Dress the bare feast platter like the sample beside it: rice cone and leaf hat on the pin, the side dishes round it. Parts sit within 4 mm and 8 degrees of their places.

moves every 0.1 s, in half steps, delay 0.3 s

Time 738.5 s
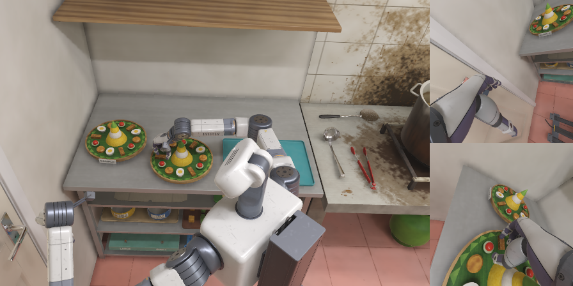C543 R451793543501600500413501549022t515521625i515573625m506543574r490540566l479539559e555745537 L384756417500600500572500430096t515512623i521394624m504394625r487393622l472396602e415756334

R608456527
R608466527
R610474527
R610480527
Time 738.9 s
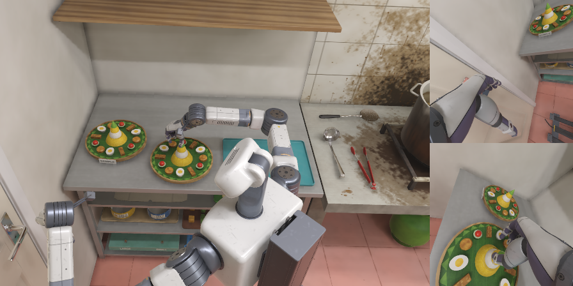C543 R467778547500600500413500549022t515521625i515573625m506543574r490540566l479539559e571738538 L385756417500600500572500430096t515512623i521394624m504394625r487393622l472396602e415756334

R608486527
R591490524
R566494518
R537498510
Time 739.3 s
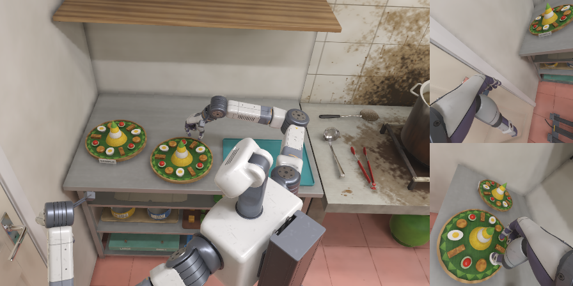C543 R488773553500600500413500549022t515521625i515573625m506543574r490540566l479539559e591737535 L385756417500600500572500430096t515512623i521394624m504394625r487393622l472396602e415756334

R516500505
R506500501
hold
hold
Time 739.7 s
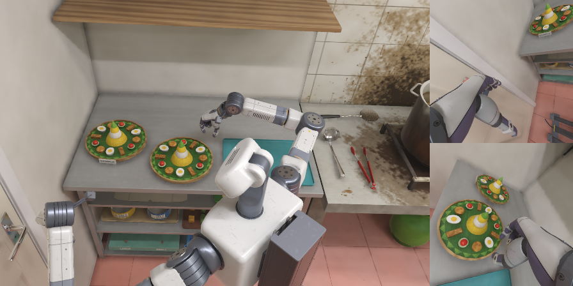C543 R503771557500600500413501549022t515521625i515573625m506543574r490540566l479539559e604736530 L385756417500600500572500430096t515512623i521394624m504394625r487393622l472396602e415756334

hold
hold
hold
hold
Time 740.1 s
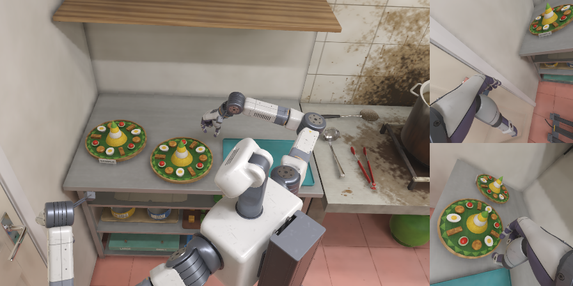C543 R503771557501600500413501549022t515521625i515573625m506543574r490540566l479539559e604736529 L385756417500600500572500430096t515512623i521394624m504394625r487393622l472396602e415756334

hold
hold
hold
hold
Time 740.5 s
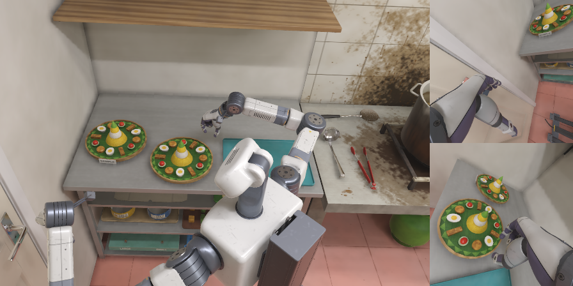C543 R503771557501600500413501549022t515521625i515573625m506543574r490540566l479539559e604736530 L385756417500600500572500430096t515512623i521394624m504394625r487393622l472396602e415756334

done
